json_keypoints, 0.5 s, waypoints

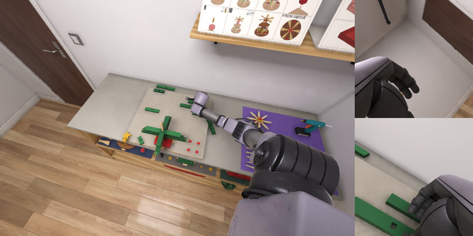R 403 -684 72, 13 3 -99, 25 -97 0, 32, tips 15 23 124, 23 70 125, 5 71 125, -11 40 66, -27 38 59. L 478 295 345, 69 8 -72, -73 12 -67, 42, tips 15 -18 124, 23 -76 125, 5 -75 125, -13 -76 122, -34 -76 109. Base. Head -60 58. Camera 194 -60 894, 27 -46 -84, -87 -50 0
{"right": {"points": [386.9, -688.0, 190.4, 396.3, -658.6, 71.6, 409.3, -709.2, 71.5], "thumb": [15.1, 23.2, 124.4], "index": [22.5, 69.9, 125.2], "middle": [5.0, 70.8, 125.0], "ring": [-11.3, 40.1, 65.8], "little": [-27.1, 37.8, 59.0]}, "left": {"points": [395.7, 285.1, 431.5, 455.2, 298.7, 323.6, 500.6, 290.9, 365.7], "thumb": [15.2, -18.1, 124.2], "index": [23.1, -75.6, 125.2], "middle": [5.0, -75.3, 125.1], "ring": [-13.4, -76.3, 121.8], "little": [-34.2, -76.5, 109.4]}, "base": [0.0, 0.0, 0.000], "head": [-1.051, 1.006]}

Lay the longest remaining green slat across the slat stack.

{"right": {"points": [386.7, -689.0, 150.5, 396.0, -659.4, 31.7, 409.2, -710.5, 31.7], "thumb": [15.3, 22.9, 124.2], "index": [22.6, 69.9, 125.2], "ring": [-11.4, 40.0, 66.0], "little": [-27.5, 38.3, 58.8]}, "left": {"points": [395.5, 285.3, 431.3, 455.1, 298.9, 323.5, 500.4, 291.1, 365.5], "thumb": [15.3, -18.0, 124.2], "index": [22.9, -75.2, 125.2], "middle": [5.0, -74.8, 125.3], "ring": [-13.7, -76.0, 121.7], "little": [-34.4, -76.3, 109.5]}, "base": [0.1, 0.1, 0.000]}
